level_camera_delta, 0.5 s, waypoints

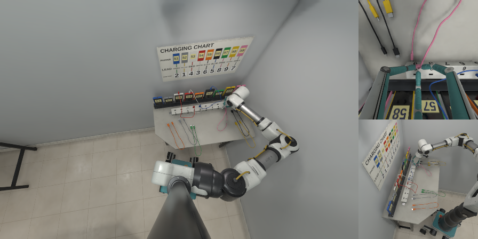R 382 1023 518, -3 98 20, -93 -10 36, 14, tips 0 -14 199, 13 8 199, -9 6 198. Base. Camera 1081, 0 93 36, 100 1 0

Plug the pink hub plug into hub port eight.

R499495506530499505486t500504499i495495498m500500500 B500500500
